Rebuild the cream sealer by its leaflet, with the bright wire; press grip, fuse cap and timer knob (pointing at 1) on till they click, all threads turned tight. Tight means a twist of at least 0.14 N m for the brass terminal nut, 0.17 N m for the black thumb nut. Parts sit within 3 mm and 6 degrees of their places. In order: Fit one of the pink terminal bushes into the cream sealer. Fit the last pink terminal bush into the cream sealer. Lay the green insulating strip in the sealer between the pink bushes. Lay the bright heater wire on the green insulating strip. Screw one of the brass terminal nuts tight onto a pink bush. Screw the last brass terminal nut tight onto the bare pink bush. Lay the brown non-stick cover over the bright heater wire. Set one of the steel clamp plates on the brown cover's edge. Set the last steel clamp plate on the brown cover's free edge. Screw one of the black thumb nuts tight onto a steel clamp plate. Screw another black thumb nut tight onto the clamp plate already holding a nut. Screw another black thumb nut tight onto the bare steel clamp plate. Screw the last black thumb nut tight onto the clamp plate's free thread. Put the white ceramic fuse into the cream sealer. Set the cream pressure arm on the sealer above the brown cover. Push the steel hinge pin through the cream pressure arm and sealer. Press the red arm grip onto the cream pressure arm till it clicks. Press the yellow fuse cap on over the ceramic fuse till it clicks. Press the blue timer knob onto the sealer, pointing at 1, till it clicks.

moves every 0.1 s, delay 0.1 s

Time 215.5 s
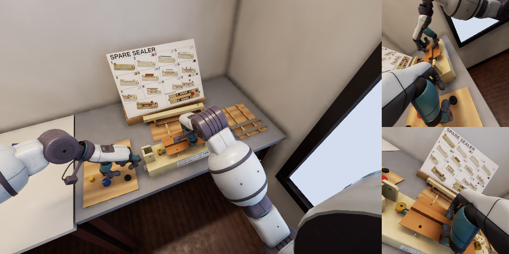C549 R498652360497600506467493594005t525539633i527575635m509556579e571662261 L438660328500600500414500449016t524467633i526416635m509446593e346575232 E476548

R502503496
R502504496
R501505497
R501505498
R500505499
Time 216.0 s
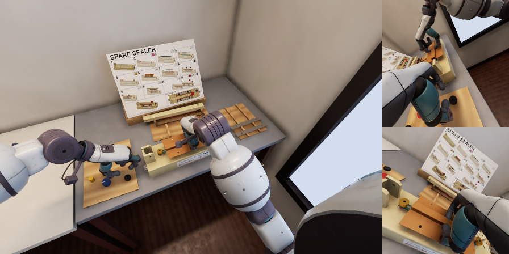C549 R499654358497600507467493594005t525539633i527575635m509556579e573662257 L438660328500600500414500449016t524467633i526416635m509446593e346576233 E476548

R500505500
R500505500
R500505500
R500505500
R500505500
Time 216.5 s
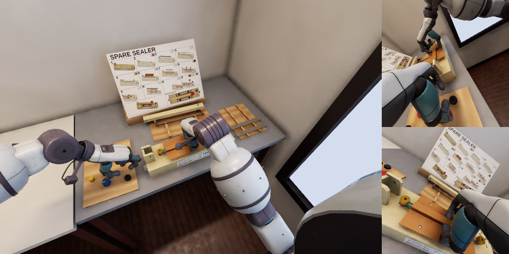C549 R499656358497600507467493594005t525539633i527575635m509556579e574662256 L438660328500600500414500449016t524467633i526416635m509446593e346575233 E476548

R501506500
R500500500
R501500501
R500500501
hold
